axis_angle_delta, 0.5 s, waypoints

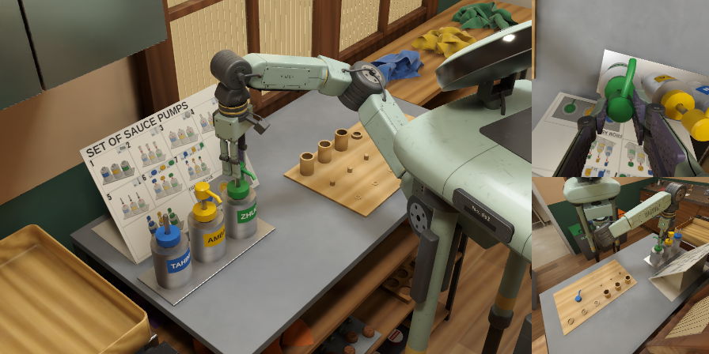R 575 313 205, 0 1 -100, -51 86 0, 32. Base. Camera -474 836 1042, 69 -40 -60, -51 -86 -3

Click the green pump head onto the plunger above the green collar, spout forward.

position: 0.0 0.0 0.0; gripper: 4.6
base: 0.0 0.0 0.0
